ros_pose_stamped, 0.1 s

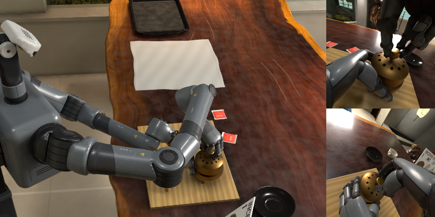R 587 -303 922, 1 1 -100, 14 -99 -1, 19, tips 15 29 123, 25 65 125, 6 64 125, -14 43 56. L 588 -287 836, -1 -73 -68, -100 1 0, 96, tips 15 14 121, 29 -109 122, 6 -105 125, -17 -100 121. Base. Camera -288 -1119 2100, 48 60 -64, 79 -61 3
right_pose: {position: {x: 0.5869, y: -0.3032, z: 0.9218}, orientation: {x: -0.997, y: -0.070, z: -0.007, w: 0.007}}
right_gripper: {position: 0.0194}
right_thumb: {thumb_x: 0.0147, thumb_y: 0.0291, thumb_z: 0.1229}
right_index: {index_x: 0.0252, index_y: 0.0654, index_z: 0.1247}
right_middle: {middle_x: 0.0056, middle_y: 0.0645, middle_z: 0.1246}
right_ring: {ring_x: -0.0136, ring_y: 0.0431, ring_z: 0.0562}
left_pose: {position: {x: 0.5879, y: -0.2874, z: 0.8358}, orientation: {x: 0.645, y: -0.652, z: 0.282, w: 0.283}}
left_gripper: {position: 0.0960}
left_thumb: {thumb_x: 0.0151, thumb_y: 0.0136, thumb_z: 0.1213}
left_index: {index_x: 0.0294, index_y: -0.1095, index_z: 0.1220}
left_middle: {middle_x: 0.0056, middle_y: -0.1047, middle_z: 0.1247}
left_ring: {ring_x: -0.0174, ring_y: -0.1002, ring_z: 0.1212}
base: {forward: 0.0000, left: 0.0000, turn_left: 0.000}

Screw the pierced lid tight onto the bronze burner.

right_pose: {position: {x: 0.5857, y: -0.3022, z: 0.9197}, orientation: {x: -0.988, y: 0.152, z: -0.004, w: 0.004}}
right_gripper: {position: 0.0041}
right_thumb: {thumb_x: 0.0234, thumb_y: 0.0540, thumb_z: 0.1147}
right_index: {index_x: 0.0241, index_y: 0.0515, index_z: 0.1204}
right_middle: {middle_x: 0.0056, middle_y: 0.0515, middle_z: 0.1195}
right_ring: {ring_x: -0.0135, ring_y: 0.0431, ring_z: 0.0561}
left_pose: {position: {x: 0.5877, y: -0.2893, z: 0.8342}, orientation: {x: 0.645, y: -0.652, z: 0.283, w: 0.281}}
left_gripper: {position: 0.0892}
left_thumb: {thumb_x: 0.0184, thumb_y: -0.0160, thumb_z: 0.1264}
left_index: {index_x: 0.0284, index_y: -0.0917, index_z: 0.1270}
left_middle: {middle_x: 0.0056, middle_y: -0.0960, middle_z: 0.1259}
left_ring: {ring_x: -0.0178, ring_y: -0.1004, ring_z: 0.1213}
